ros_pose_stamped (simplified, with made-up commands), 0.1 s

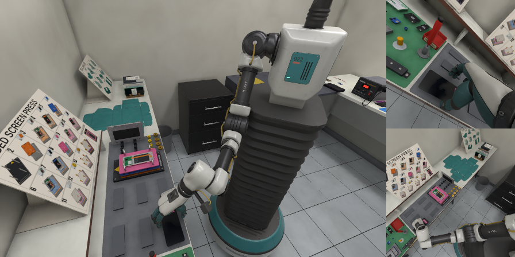R 560 -300 44, 1 -1 -100, 68 -73 2, 73, tips 15 2 125, 24 91 125, 6 90 125, -10 40 66, -22 39 60. Base. Camera 840 -114 702, -74 -30 -60, -39 92 3
pose: {position: {x: 0.5603, y: -0.3001, z: 0.0438}, orientation: {x: 0.931, y: 0.366, z: 0.002, w: 0.009}}
gripper: {position: 0.0734}
thumb: {thumb_x: 0.0149, thumb_y: 0.0024, thumb_z: 0.1246}
index: {index_x: 0.0237, index_y: 0.0910, index_z: 0.1252}
middle: {middle_x: 0.0062, middle_y: 0.0905, middle_z: 0.1254}
ring: {ring_x: -0.0098, ring_y: 0.0403, ring_z: 0.0662}
little: {little_x: -0.0215, little_y: 0.0389, little_z: 0.0596}
base: {forward: 0.0000, left: 0.0000, turn_left: 0.000}

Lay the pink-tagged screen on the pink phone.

pose: {position: {x: 0.5601, y: -0.2999, z: 0.0199}, orientation: {x: 0.931, y: 0.366, z: 0.004, w: 0.004}}
gripper: {position: 0.0738}
thumb: {thumb_x: 0.0145, thumb_y: 0.0025, thumb_z: 0.1246}
index: {index_x: 0.0236, index_y: 0.0904, index_z: 0.1252}
middle: {middle_x: 0.0062, middle_y: 0.0907, middle_z: 0.1254}
ring: {ring_x: -0.0099, ring_y: 0.0403, ring_z: 0.0662}
little: {little_x: -0.0213, little_y: 0.0388, little_z: 0.0596}
base: {forward: 0.0002, left: 0.0001, turn_left: 0.000}
